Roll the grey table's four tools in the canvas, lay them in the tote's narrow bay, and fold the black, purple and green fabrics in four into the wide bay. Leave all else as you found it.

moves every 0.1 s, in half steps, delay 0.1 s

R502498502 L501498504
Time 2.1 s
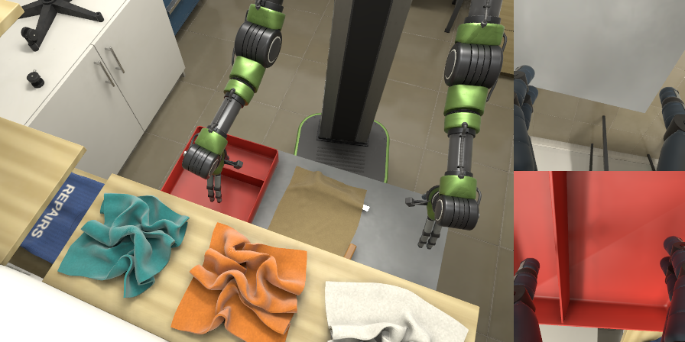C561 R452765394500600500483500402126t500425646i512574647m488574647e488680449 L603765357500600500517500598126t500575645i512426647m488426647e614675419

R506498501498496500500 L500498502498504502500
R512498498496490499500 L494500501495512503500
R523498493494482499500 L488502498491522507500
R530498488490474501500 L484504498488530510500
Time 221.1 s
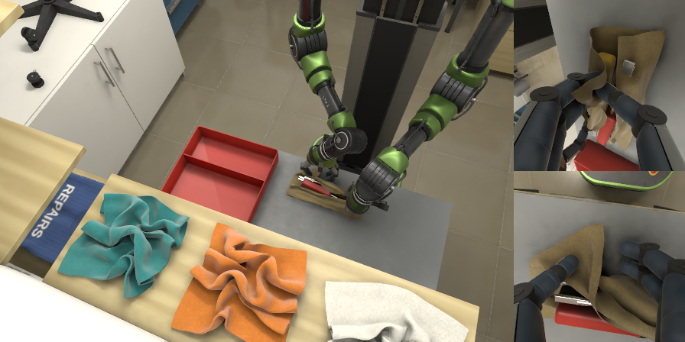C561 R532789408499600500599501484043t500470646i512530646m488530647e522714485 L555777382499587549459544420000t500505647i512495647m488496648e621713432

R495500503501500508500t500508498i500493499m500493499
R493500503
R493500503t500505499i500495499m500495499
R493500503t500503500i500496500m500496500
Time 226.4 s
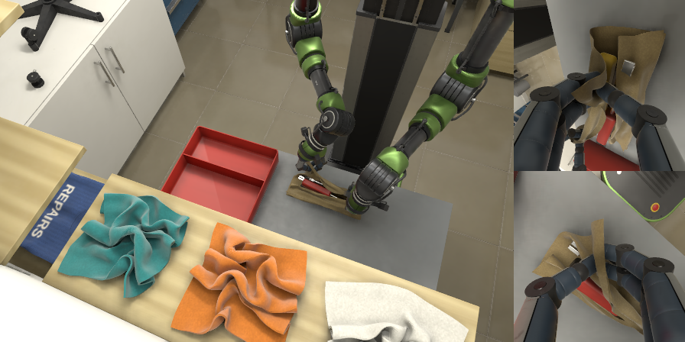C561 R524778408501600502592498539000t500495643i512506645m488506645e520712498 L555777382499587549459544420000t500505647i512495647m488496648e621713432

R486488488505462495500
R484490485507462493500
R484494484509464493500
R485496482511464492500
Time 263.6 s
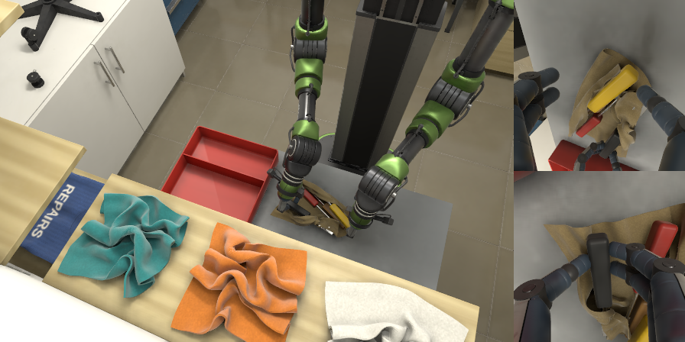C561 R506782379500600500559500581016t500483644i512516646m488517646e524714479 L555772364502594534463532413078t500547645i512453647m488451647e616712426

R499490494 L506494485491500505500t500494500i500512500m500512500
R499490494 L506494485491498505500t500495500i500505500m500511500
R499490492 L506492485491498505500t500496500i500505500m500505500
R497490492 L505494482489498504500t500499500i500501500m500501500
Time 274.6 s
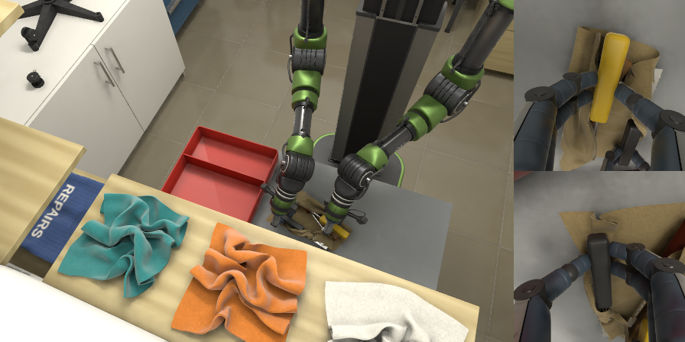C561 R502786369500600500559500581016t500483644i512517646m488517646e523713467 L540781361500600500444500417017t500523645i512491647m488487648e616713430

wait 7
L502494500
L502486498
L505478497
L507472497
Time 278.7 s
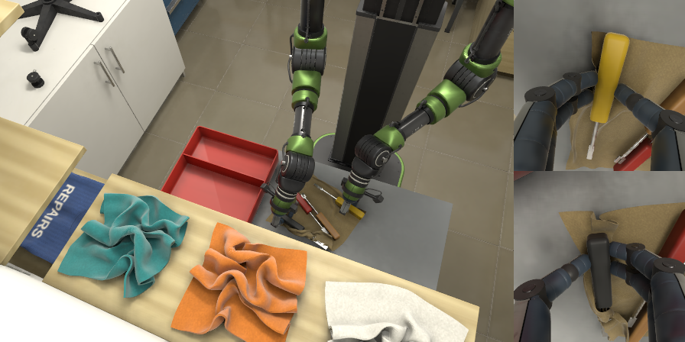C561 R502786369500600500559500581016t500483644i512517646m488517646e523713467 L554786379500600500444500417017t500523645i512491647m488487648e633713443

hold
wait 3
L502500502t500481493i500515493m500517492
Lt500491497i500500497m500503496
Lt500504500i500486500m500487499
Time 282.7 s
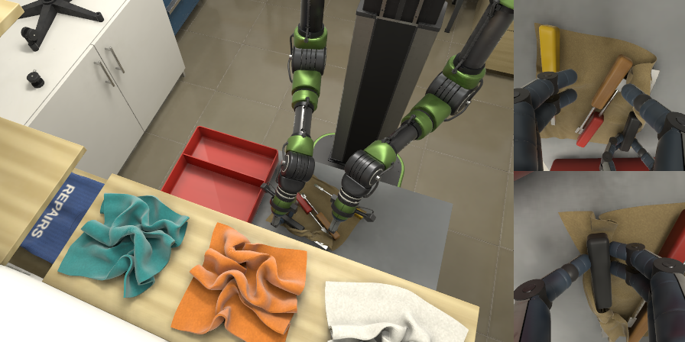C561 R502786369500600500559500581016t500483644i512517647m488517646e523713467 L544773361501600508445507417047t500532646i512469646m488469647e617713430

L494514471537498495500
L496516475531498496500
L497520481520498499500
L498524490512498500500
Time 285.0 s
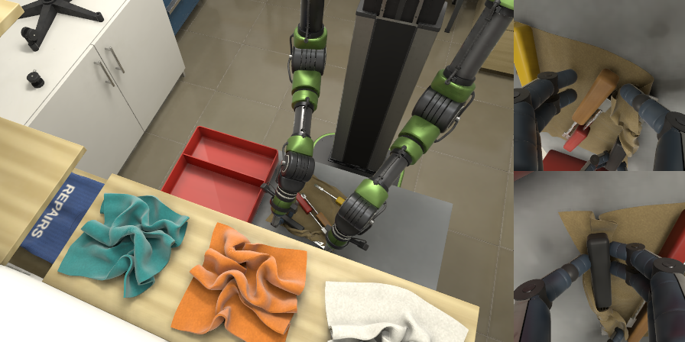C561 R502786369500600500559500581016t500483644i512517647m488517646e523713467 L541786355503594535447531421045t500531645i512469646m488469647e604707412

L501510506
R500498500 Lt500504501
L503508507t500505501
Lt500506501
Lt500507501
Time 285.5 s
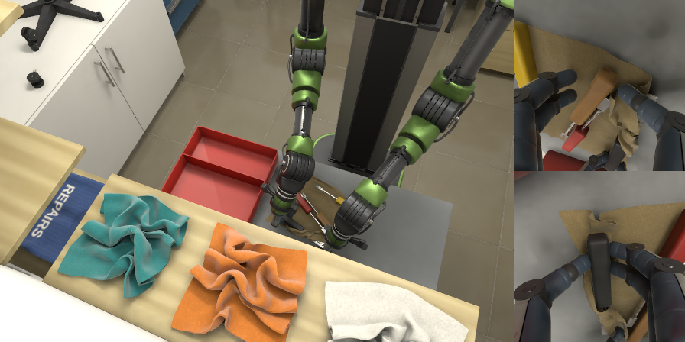C561 R502786369500600500559500581016t500483644i512517647m488517646e523713467 L540787355503594534447531421043t500529644i512469646m488469647e603707412

Lt500507502
Lt500508502
hold
Rt500522490i500480492m500481492 Lt500509502
R498498502i500479491
R495498505 Lt500510502
R493498507
R491500507 Lt500510502
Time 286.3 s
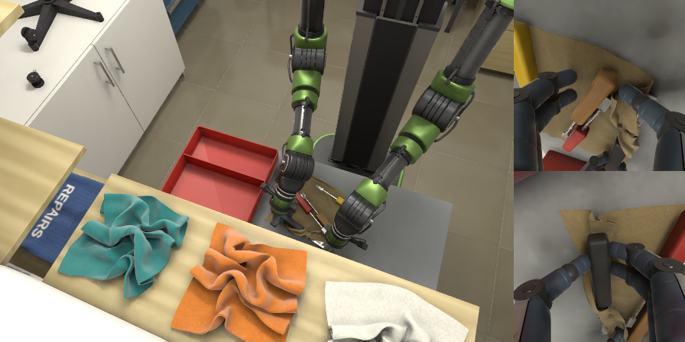C561 R501786369500600500559500581016t500483644i512516646m488516646e523713467 L540786355503594534447531421044t500530645i512469646m488469647e603707412

R491498507 Lt500511502
R491498507
R491498509 Lt500511502
R489498508 Lt500511502
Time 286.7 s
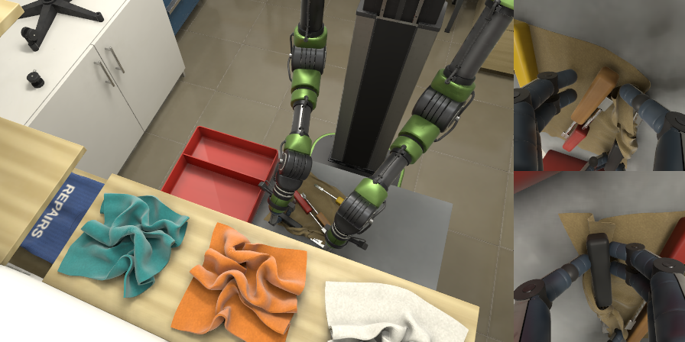C561 R500786370500600500559500581016t500483644i512516646m488517646e523713468 L540786355502594534447530421045t500530645i512469646m488469647e603707413

R489498508 Lt500512502
R489498506
R491498507
hold
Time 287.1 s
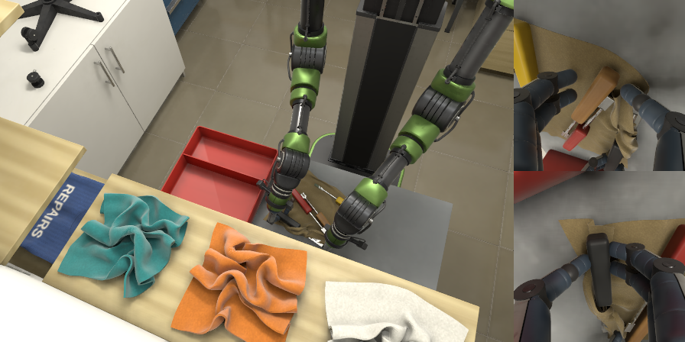C561 R498786371500600500559500581016t500483644i512516646m488517646e523713469 L540786355502594534447530421046t500531646i512469646m488469647e603707413

R495498503
hold
Lt500512501
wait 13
Lt500512501
hold
hold
hold
hold
hold
hold
Lt500512502
hold
hold
hold
hold
hold
hold
hold
hold
hold
Lt500512501
hold
hold
hold
hold
hold
hold
R495498503
hold
R493498505i500480492m500480491
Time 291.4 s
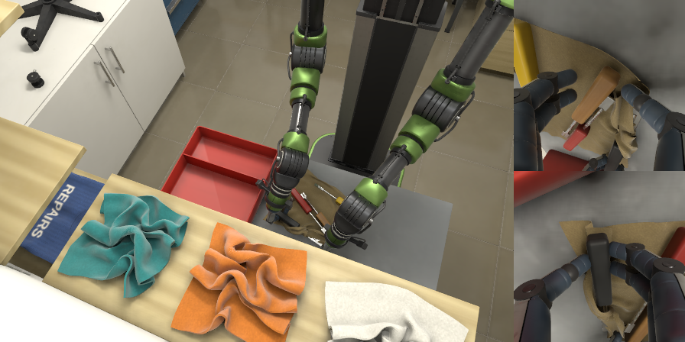C561 R498785372500600500559500581016t500483644i512516646m488517646e523713469 L540786355502594535447530421046t500532645i512469646m488469647e603707413

R491500505
R491500507
R491500507
R491498507
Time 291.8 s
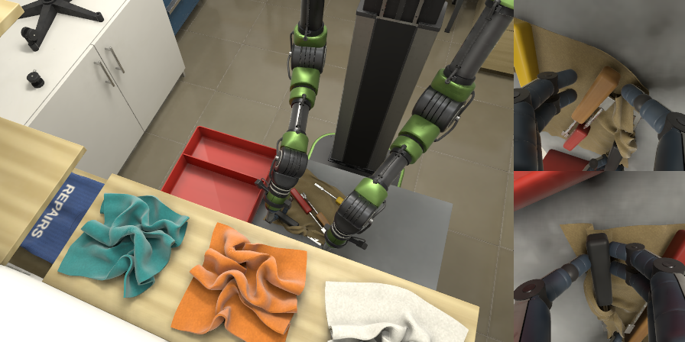C561 R497785372500600500559500581016t500483644i512516646m488517646e523713470 L540786355502594535447530421047t500533645i512469646m488469647e603707413

R491498507 Lt500511501
R491498507
hold
hold
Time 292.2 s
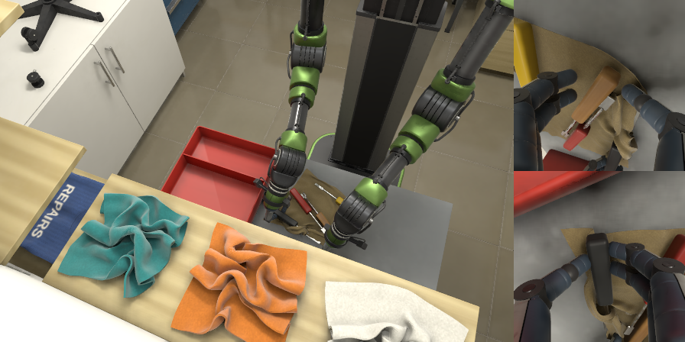C561 R496785373500600500559500581016t500483644i512516646m488517646e522713470 L540786355502594535447530421047t500533645i512469646m488469647e603707413

hold
Lt500510502
hold
hold
hold
Lt500510501
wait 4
Lt500509501
hold
hold
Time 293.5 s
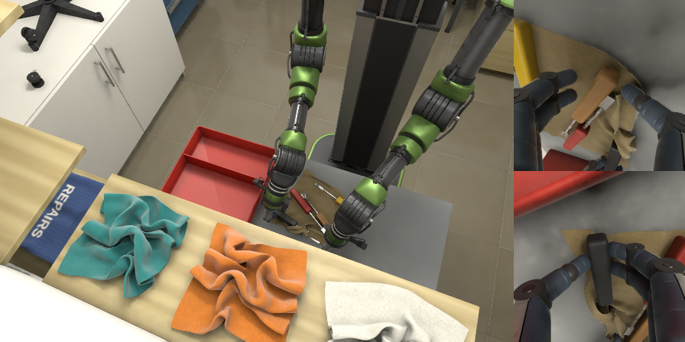C561 R496785373500600500559500581016t500483644i512516646m488517646e523713471 L540786355502594534447530421047t500533646i512469646m488469647e603707413

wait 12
Lt500508501
hold
hold
hold
hold
hold
hold
hold
hold
hold
hold
hold
R495500503
R493500505
R491500507
R491498509
R491498507 Lt500508502
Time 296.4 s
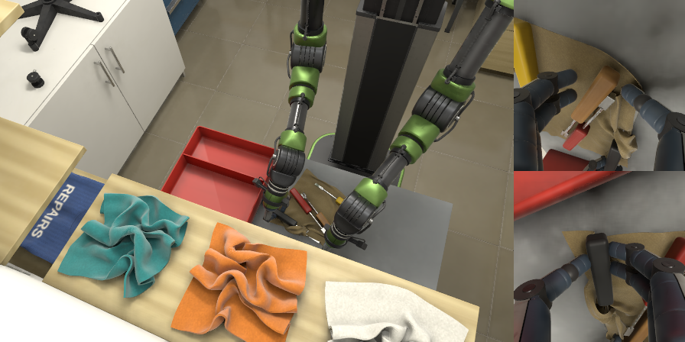C561 R495785373500600500558500581016t500483644i512516646m488516646e523713471 L540786355502594534447530421047t500532645i512469646m488469647e603707413

R493498505
R493498505
R493500505
R495500505 Lt500508501
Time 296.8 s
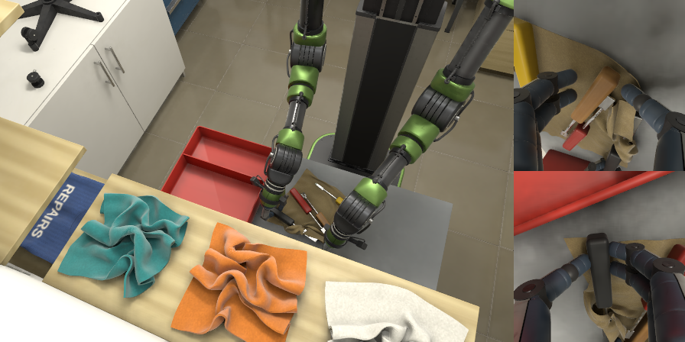C561 R494785375500600500559500581016t500483644i512516646m488516646e522713472 L540786355502594534447530421046t500532646i512469646m488469647e603707413

R495498503
hold
hold
R500500502
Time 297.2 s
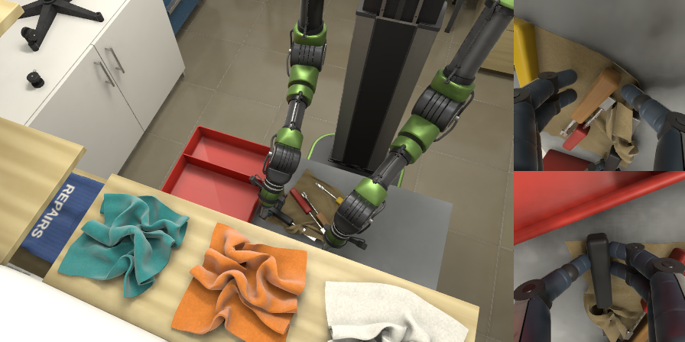C561 R493785375500600500559500581016t500483644i512516646m488516646e523713472 L540786355502594534447530421046t500532646i512469646m488469647e603707413

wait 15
Lt500508500
hold
hold
Lt500507501
hold
Lt500507502
hold
hold
Lt500507502
hold
hold
hold
hold
hold
hold
hold
hold
hold
hold
hold
hold
hold
hold
R498498502
R495498503
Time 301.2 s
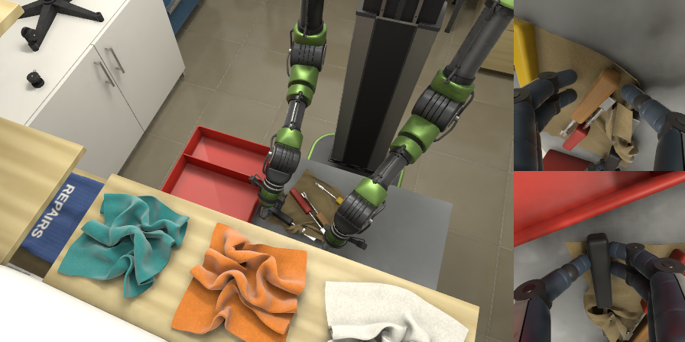C561 R493785375500600500559500581016t500483644i512516646m488516646e523713472 L540786355502594534447530421046t500532646i512469646m488469647e603707413

R493498505
R493498507
R493498507
R493498507
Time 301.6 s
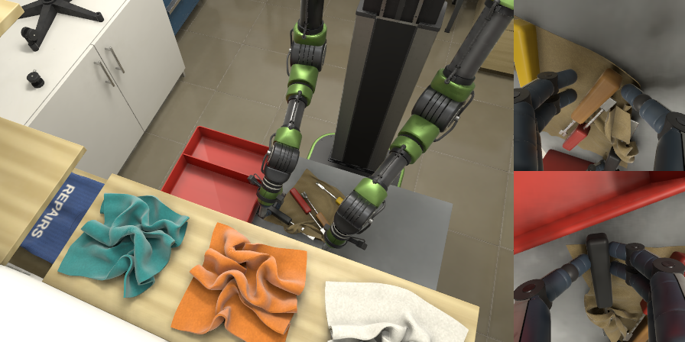C561 R492785376500600500559500581016t500483644i512516646m488516646e523713473 L540786355502594534447530421046t500532646i512469646m488469647e603707413

R495498505
R495500505
R495500505
R495498505
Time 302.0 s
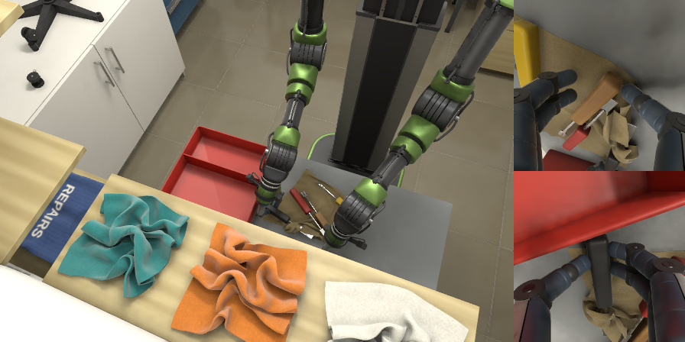C561 R490785377500600500559500581016t500483644i512516646m488516646e523713473 L540786355502594534447530421046t500532646i512469646m488469647e603707413

R495498503
hold
hold
hold
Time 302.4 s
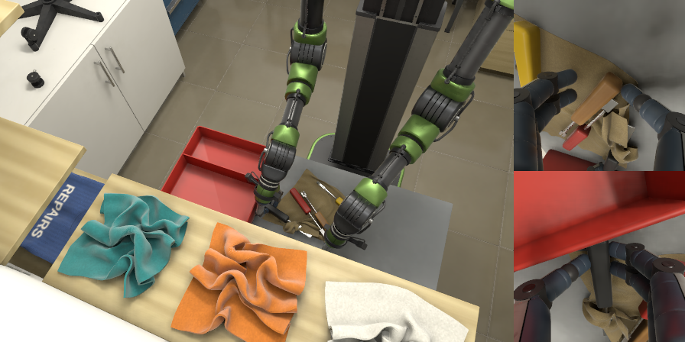C561 R490785378500600500559500581016t500483644i512516646m488516646e523714474 L540786355502594534447530421046t500532646i512469646m488469647e603707413

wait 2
R507498497 L506498503
R513496492 L506488503
R516496490 L506486503
R515498492 L507490505t500503500
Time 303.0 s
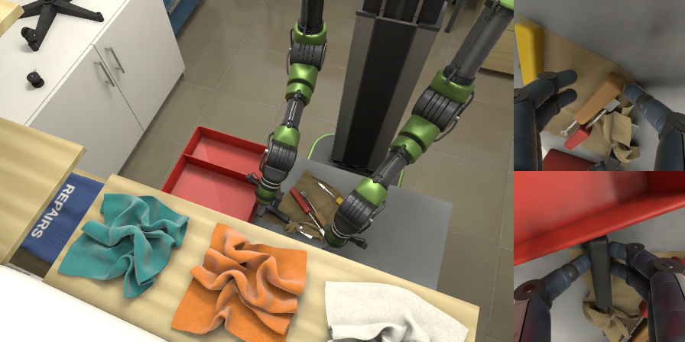C561 R491785377500600500559500581016t500483644i512516646m488516646e523714473 L540785355503594535447531421051t500537647i512469646m488469647e604707413

R515498492 L511494510t500496499
R517500492 L512498512t500494499
R520500491 L514498514t500494499
R520500489 L514498512
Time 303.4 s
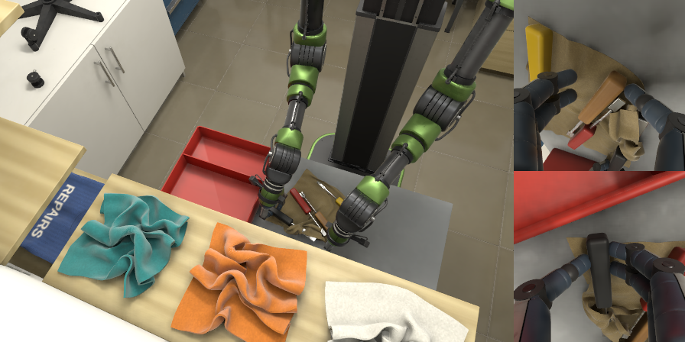C561 R493785375500600500559500581016t500483644i512516646m488516646e523713472 L542784357503593535447532421049t500535646i512469646m488469647e605708414

R520498487 L514500514
R520498487 L514500514
R518500488 L514500514
R518500488 L514500514
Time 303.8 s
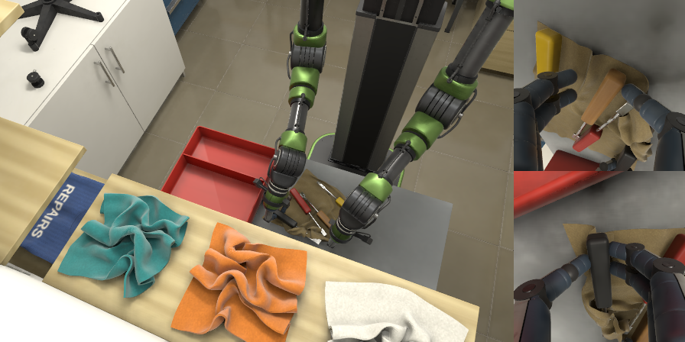C561 R496785372500600500559500581016t500483644i512516646m488516646e523713471 L544784359503593535447532421047t500533646i512469646m488469647e607709417

R515500492 L512498512
R513500494 L509498509
L506492503
L500482498
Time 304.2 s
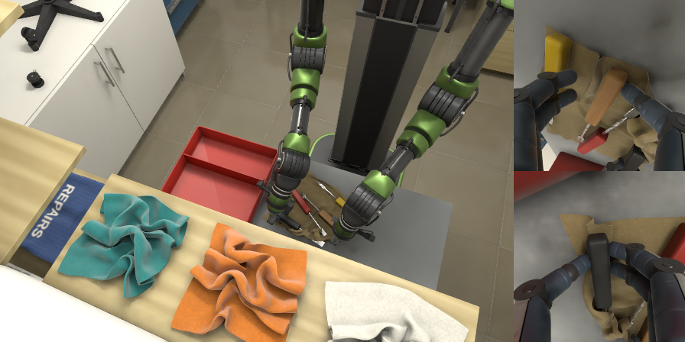C561 R499786371500600500559500581016t500483644i512516646m488516646e523713469 L546784361503593535447532421047t500533646i512469646m488469647e609710419

R502498500 L495470495496498501500
L491464495493496503500
L484462496489494504500
L481462495487492506500
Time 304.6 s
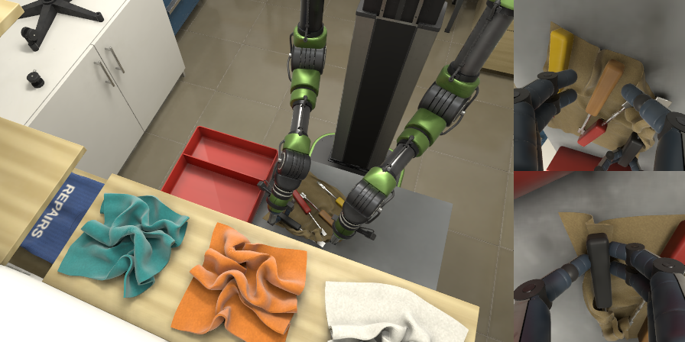C561 R499786371500600500559500581016t500483644i512516646m488516646e523713469 L545779359502594533448529420047t500532646i512469646m488469647e610710419

L482468497485492506500
L486476500489494504500
hold
L496494499498498502500
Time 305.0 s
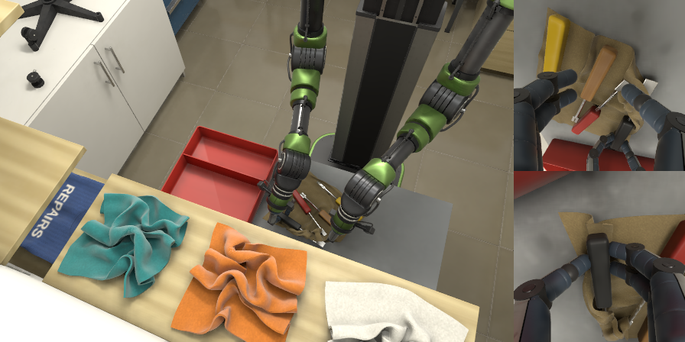C561 R499785371500600500559500581016t500483644i512516646m488516646e523713469 L542774359497597526451521415047t500532646i512469646m488469647e611711422

L500498500
hold
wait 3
L501500504t500508500i500492500m500492500
L501500506t500517500i500483500m500483500
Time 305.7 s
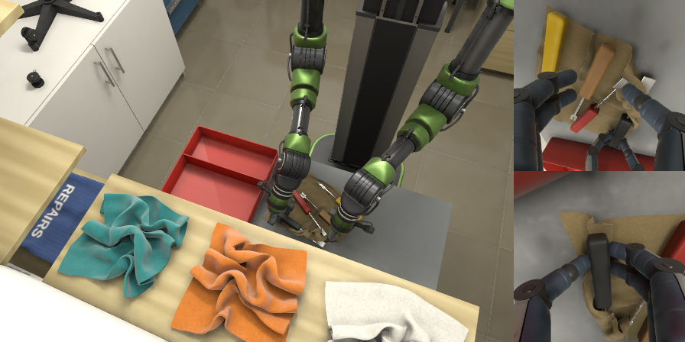C561 R499785371500600500559500581016t500483644i512516646m488516646e523713469 L541774359497597525452521415047t500532646i512469646m488469647e611711422

L499498510t500524500i500476500m500476500
L499498510t500526500i500475500m500473500
L498498512502502502500t500522500i500477500m500477500
L500498512t500514499
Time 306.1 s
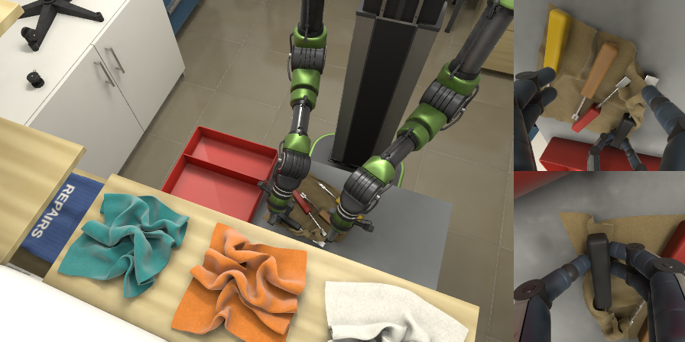C561 R499785371500600500559500581016t500483644i512516646m488516646e523713469 L541774360497597525452521415099t500559646i512443647m488442647e611711423

L500496512m500493499
L500498514
L498498514502500500500
L498498514502500502500
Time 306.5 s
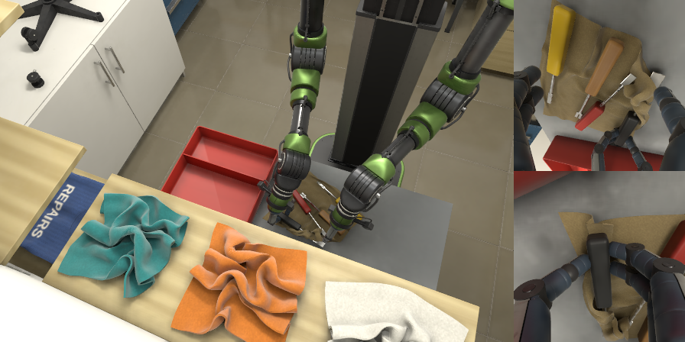C561 R499786371500600500559500581016t500483644i512516646m488516646e523713469 L541774362496596526451521416119t500569645i512432647m488432647e612711424

L498498512
L500498512502500502500
L500498512
L500498512
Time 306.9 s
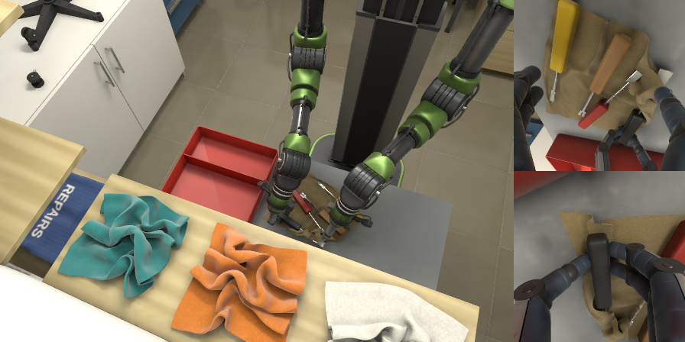C561 R499786371500600500559500581016t500483644i512516646m488516646e523713469 L540773364495596527450521416120t500569645i512432647m488432647e613711425

L498498512502502502500
L498498512
L500498512
L500498514
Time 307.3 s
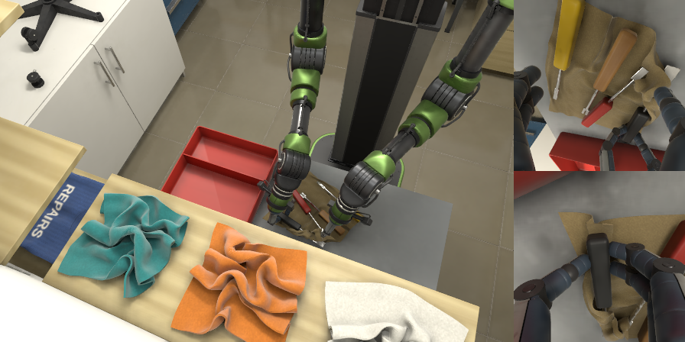C561 R499786371500600500559500581016t500483644i512516646m488516646e523713469 L540773366494596528449521416120t500569645i512432647m488432647e613712426

L500498514502500502500
L498498514
L498498512
L498498512502500502500
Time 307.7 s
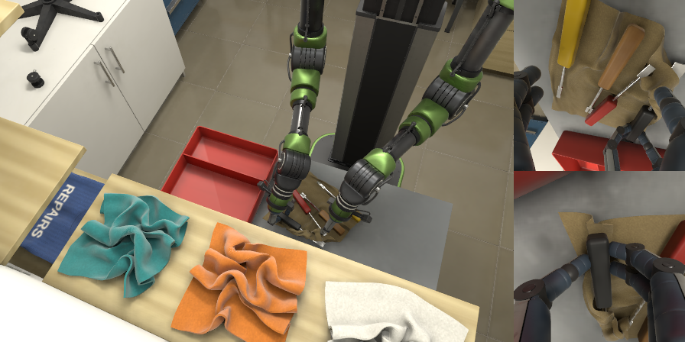C561 R499785371500600500559500581016t500483644i512516646m488516646e523713469 L540773368493596529449522417120t500569645i512432647m488432647e614712427

L500498512
L500498512
L498498512502502500500
L498498512
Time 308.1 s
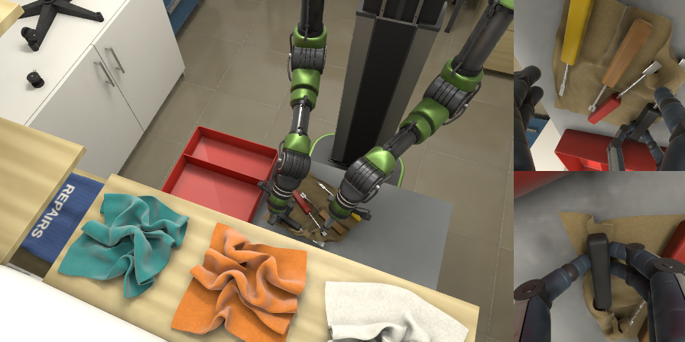C561 R499786371500600500559500581016t500483644i512516646m488516646e523713469 L539773370493595530449522417120t500569645i512432647m488432647e615712428

L499498510
L501498508500500502500
L497502508
L495504509
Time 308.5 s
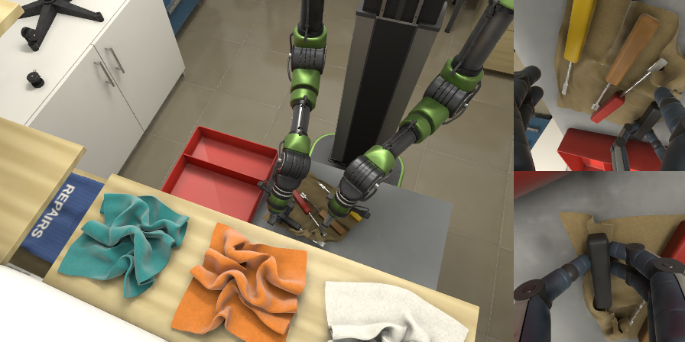C561 R499786371500600500559500581016t500483644i512516646m488516646e523713469 L539773371492595530448522417120t500569645i512432647m488432647e615712428

L488510514
L485514516
L485518516
L486520514
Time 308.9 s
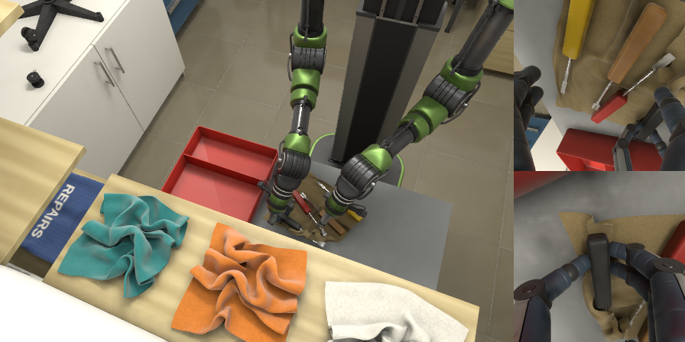C561 R499786371500600500559500581016t500483644i512516646m488516646e523713469 L537775373492595530448522417120t500569645i512432647m488432647e615712428

L491524509
L497528506
L499528504
L501528504
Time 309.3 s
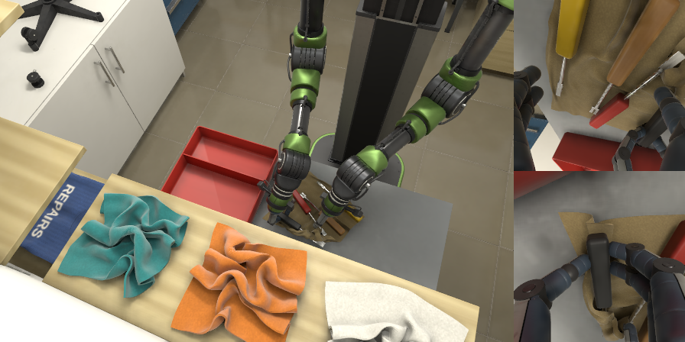C561 R499786371500600500559500581016t500483644i512516646m488516646e523713469 L535780375492595530448522417120t500569645i512432647m488432647e614712428

L500524502
L500518502
hold
hold
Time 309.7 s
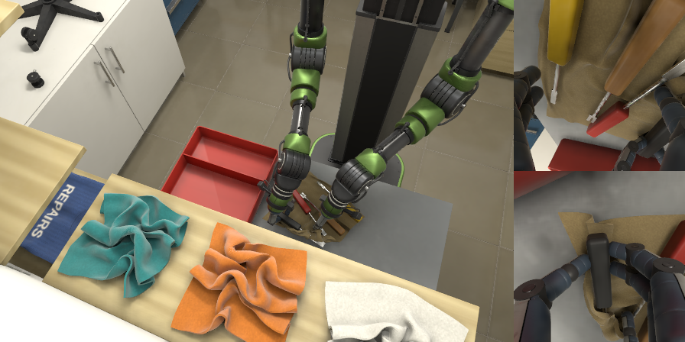C561 R499786371500600500559500581016t500483644i512516646m488516646e523713469 L535784375492595530448522417120t500569645i512432647m488432647e614712428

hold
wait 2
L504500503
L507498505
L509498507
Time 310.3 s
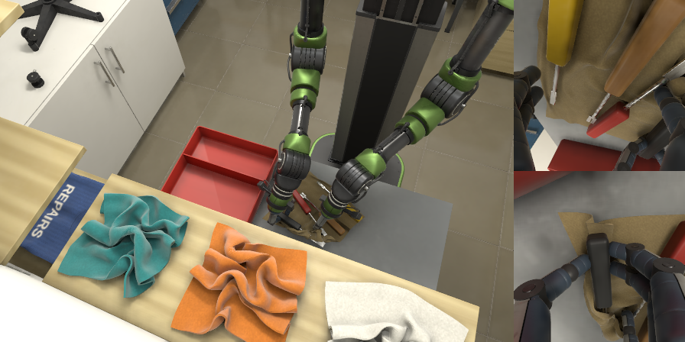C561 R499786371500600500559500581016t500483644i512516646m488516646e523713469 L535784375492595530448522417120t500569645i512432647m488432647e614712428

L511498510
L512498512
L512498512
L512498512
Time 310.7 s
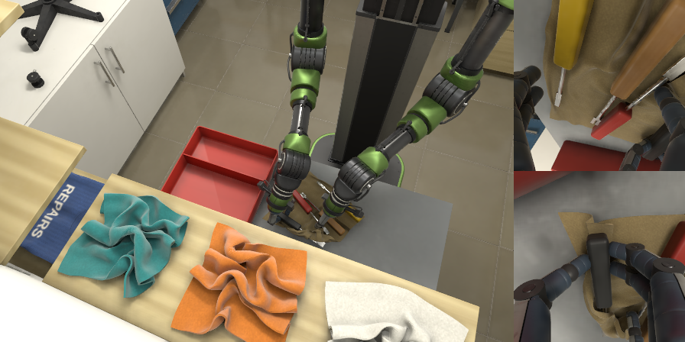C561 R499786371500600500559500581016t500483644i512516646m488516646e523713469 L537784377492595530448522417120t500569645i512432647m488432647e615712429

L513498510
L511498510
L509496507
L503490505
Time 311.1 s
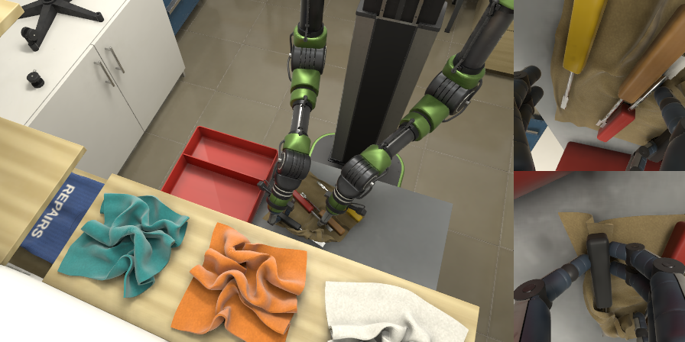C561 R499786371500600500559500581016t500483644i512516646m488516646e523713469 L539784378492595530448522417120t500569645i512432647m488432647e617713431

L500482502
L498472500
L496466497
L498464490
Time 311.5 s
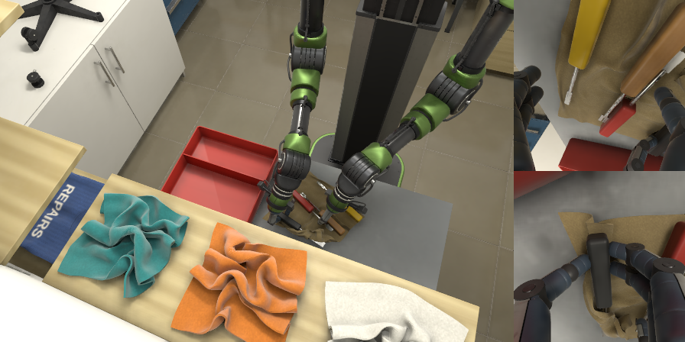C561 R499786371500600500559500581016t500483644i512516646m488516646e523713469 L539780378492595530448522417120t500569645i512432647m488432647e618713431

L499470480
L500478470
L503486466
L502492470
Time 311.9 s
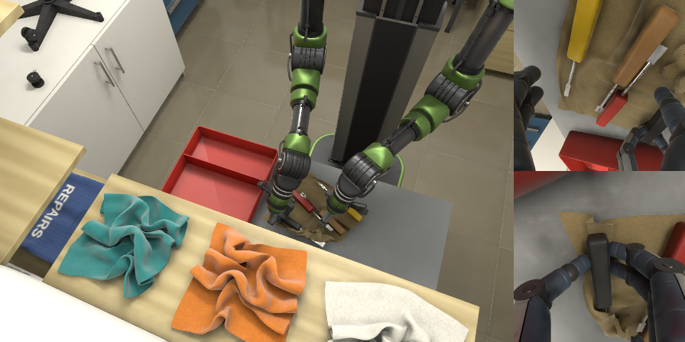C561 R499785371500600500559500581016t500483644i512516646m488516646e523713469 L538776374492595530448522417120t500569645i512432647m488432647e617713430

L501494478
L502496488
hold
hold
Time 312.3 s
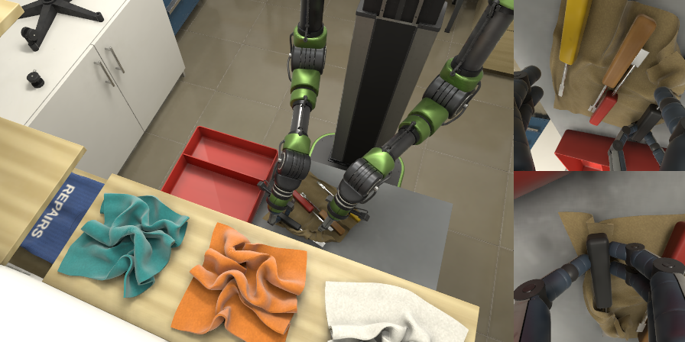C561 R499786370500600500559500581016t500483644i512516646m488516646e523713469 L539775370492595530448522417120t500569645i512432647m488432647e615712428

hold
L502504502500500498500t500505500i500495500m500495500
L502508502
L502514502503500496500
L502516500503500494500
